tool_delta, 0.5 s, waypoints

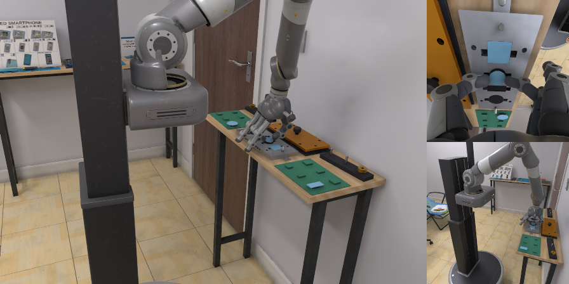R 216 550 1285, -8 99 15, -91 -1 -42, 28, tips 0 -27 158, 30 100 175, 0 23 160, -30 106 171. Base. Camera 1427, 1 40 91, 100 -3 0

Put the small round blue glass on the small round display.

R502500506500500500485t500505498i500500500m500492497r500503498
